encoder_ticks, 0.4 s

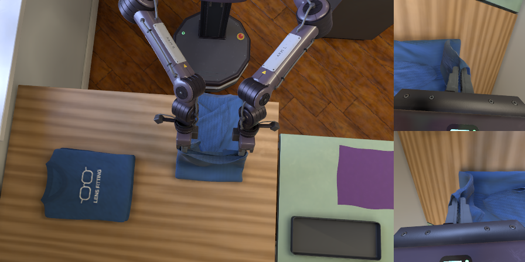R joints 118 8 -127 59 -56 15 57, 734 -101 1009, 51 -1 -86, -86 1 -51, 4. L joints 114 11 -118 58 -62 10 50, 733 104 1009, 50 -1 -87, 87 0 50, 4. Torso joints 650. Base. Camera 824 -59 2074, -14 0 -99, -6 100 1
3394,2140,604,2724,1408,2224,2700,4,3349,2174,711,2704,1342,2161,2621,4,650,0,0,2048

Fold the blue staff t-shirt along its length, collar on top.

3390,2135,602,2708,1411,2233,2689,1,3345,2167,708,2689,1343,2164,2617,0,650,-4,1,2046
